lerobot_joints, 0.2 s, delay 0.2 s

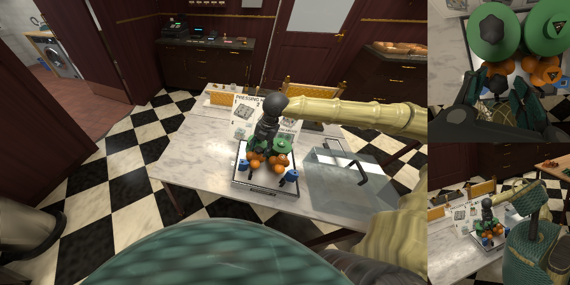R joints 106 66 75 132 95 86 107, 546 -266 192, 0 0 -100, -68 -73 0, 55. Torso joints 630. Base. Camera 130 -9 698, 68 -7 -73, -10 -100 0
{"j1.pos": 106.1, "j2.pos": 66.0, "j3.pos": 75.2, "j4.pos": 131.6, "j5.pos": 94.8, "j6.pos": 85.5, "j7.pos": 107.4, "grip.pos": 49, "t1.pos": 629.6, "forward.pos": 0.0, "left.pos": 0.0, "turn_left.pos": 0.0}

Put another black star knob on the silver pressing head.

{"j1.pos": 109.7, "j2.pos": 65.9, "j3.pos": 76.7, "j4.pos": 131.1, "j5.pos": 99.1, "j6.pos": 88.2, "j7.pos": 107.0, "grip.pos": 53, "t1.pos": 629.6, "forward.pos": 0.0, "left.pos": 0.0, "turn_left.pos": 0.0}
